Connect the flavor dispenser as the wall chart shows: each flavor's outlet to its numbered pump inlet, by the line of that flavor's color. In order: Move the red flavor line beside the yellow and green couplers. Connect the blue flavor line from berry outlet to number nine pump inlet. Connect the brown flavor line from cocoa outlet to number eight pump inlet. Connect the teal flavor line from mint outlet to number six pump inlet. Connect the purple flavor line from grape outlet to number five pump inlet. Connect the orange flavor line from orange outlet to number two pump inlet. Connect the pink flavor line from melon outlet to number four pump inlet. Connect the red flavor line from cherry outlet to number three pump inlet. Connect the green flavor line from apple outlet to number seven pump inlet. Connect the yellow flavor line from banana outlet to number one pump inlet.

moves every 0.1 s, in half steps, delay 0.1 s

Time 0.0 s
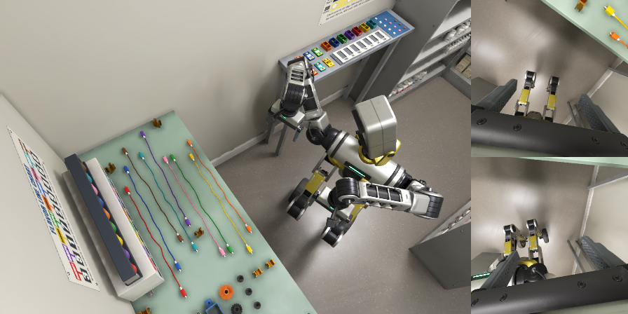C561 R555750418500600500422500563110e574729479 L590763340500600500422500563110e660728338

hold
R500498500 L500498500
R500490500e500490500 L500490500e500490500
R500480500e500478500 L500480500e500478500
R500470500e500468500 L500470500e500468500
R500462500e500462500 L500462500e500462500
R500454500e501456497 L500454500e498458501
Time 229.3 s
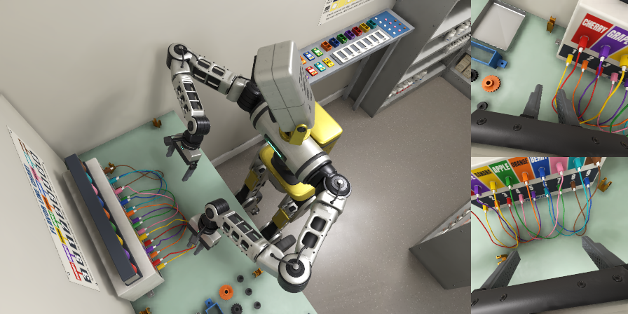C561 R456764384459587472444500583110e458709468 L475779312462585464431500573026e548720284

L455530487489518513500
L456536485493510508500
L458538484
L460538485
L460538485
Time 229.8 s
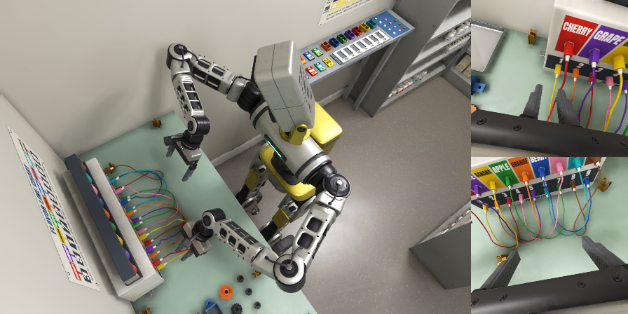C561 R456764384459587472444500583110e458709468 L462788308446576464444500583026e546726285

L462536484
L465534485
L468530487
L480518492
hold
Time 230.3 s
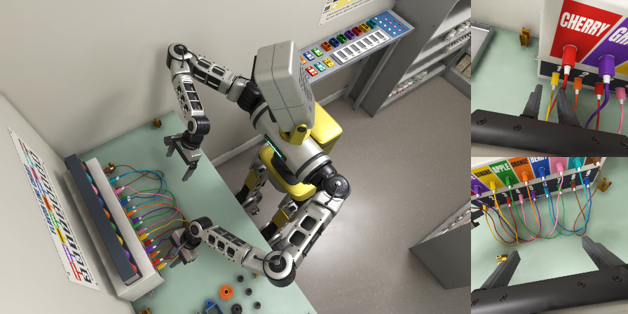C561 R456764384459587472444500583110e458709468 L453797304447576464444500583026e540732289

hold
hold
L490508498500502500500
L481518499
L478522498
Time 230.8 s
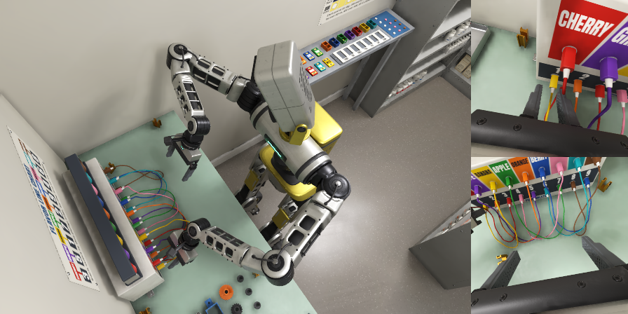C561 R456764384459587472444500583110e458709468 L451798304446576464444500583026e540732290

L480520497
L486518494502500499500
L490516494
L493508495
hold
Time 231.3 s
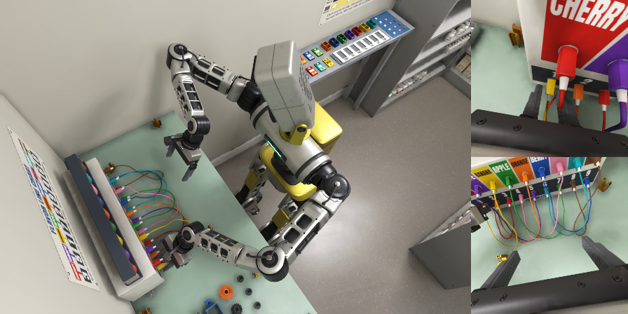C561 R456764384459587472444500583110e458709468 L446803303446577465445500583026e537736293

hold
L500500500500500500474
L500500500
hold
hold
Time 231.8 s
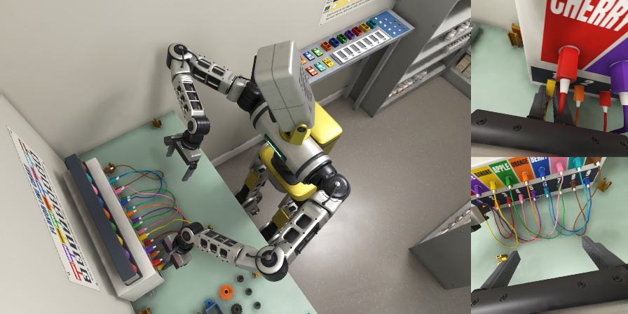C561 R456764384459587472444500583110e458709468 L446804303446577465445500583014e536736293

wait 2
L496500497498500501500
L491500496
L488500495
L486500491
L487500493499500503500
hold
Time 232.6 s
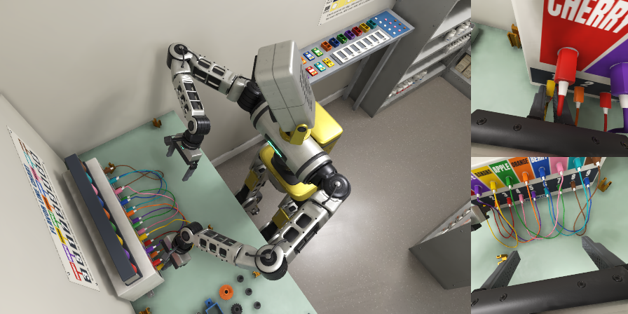C561 R456764384458587472444500583110e458709468 L446804302447577464444500583014e536736294

hold
L493500495
L496500497
L500500500
L501500502
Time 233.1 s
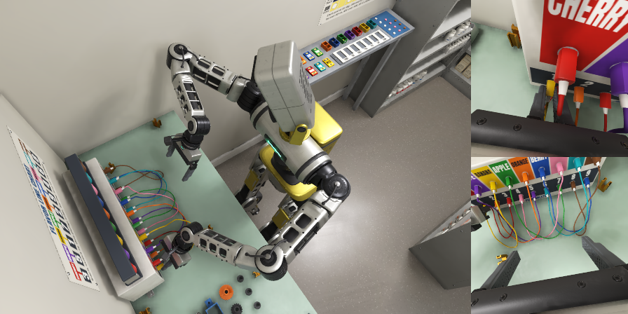C561 R456764384459587472444500583110e458709468 L446804302446576464444500583014e536736294

hold
L501500502
hold
hold
L503500501500500500511
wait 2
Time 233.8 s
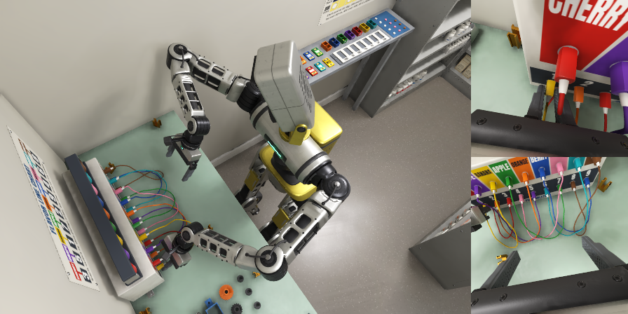C561 R456764384459587472444500583110e458709468 L446804303446576464444500583025e536736293

L500500500
L504494503
L514482509
L520472512
L522468511
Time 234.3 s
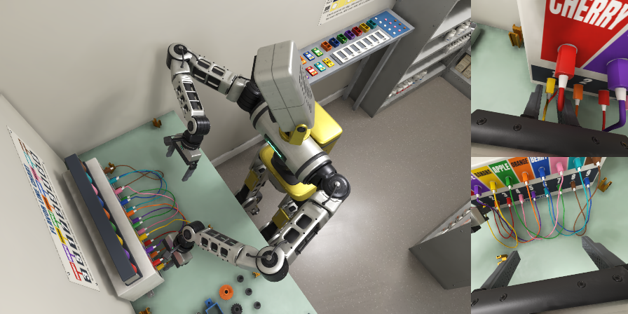C561 R456764384459587472444500583110e458709468 L447802304446576464444500583025e537735292

L527466513
L535460515
L545456521
L555450523
L560446523499500498506
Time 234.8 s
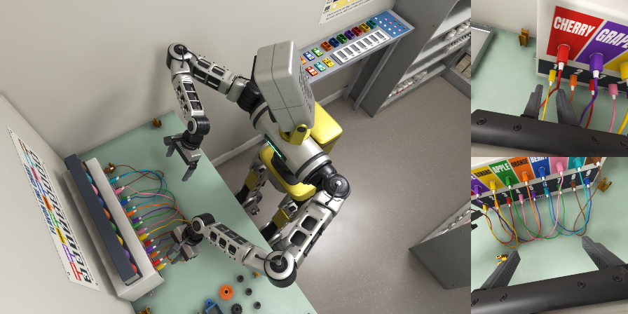C561 R456764384459587472444500583110e458709468 L456792308446576464444500583025e542729288

L564444523501500497500
L569444525504498495528
L576444528506494490500
L581442530509492486534
L584440531510490485500
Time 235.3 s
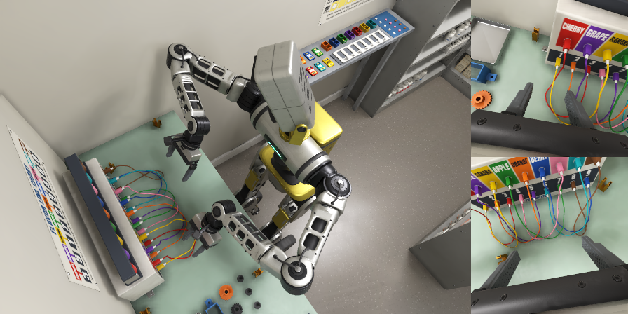C561 R456764384459587472444500583110e458709468 L474777315449578465443500582057e551720282

L577446527510492485524
L561458522509494486500
L539474514506494490500
L517490507
hold
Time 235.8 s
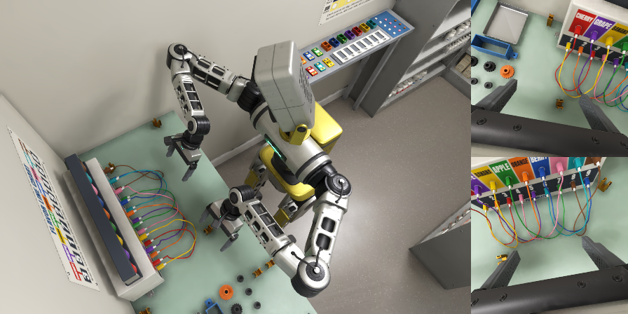C561 R456764384459587472444500583110e458709468 L492764321460586468438500578110e557712281

hold
hold
hold
hold
hold
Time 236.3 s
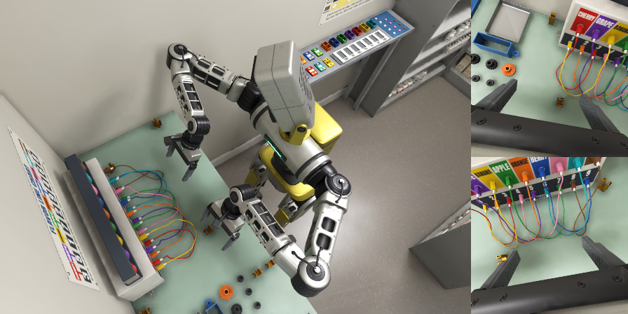C561 R456764384459587472444500583110e458709468 L492764321461586468437500578110e557712281

hold
hold
hold
hold
hold
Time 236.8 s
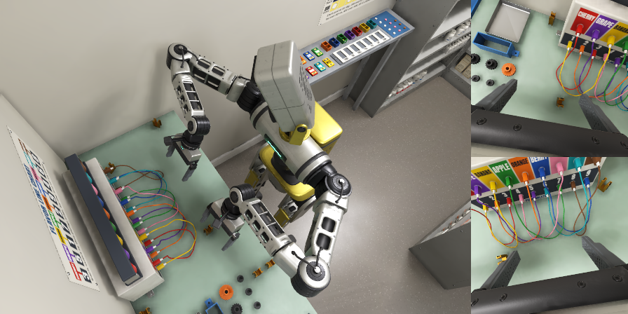C561 R456764384459587472444500583110e458709468 L492764321461586468437500578110e557712281

done
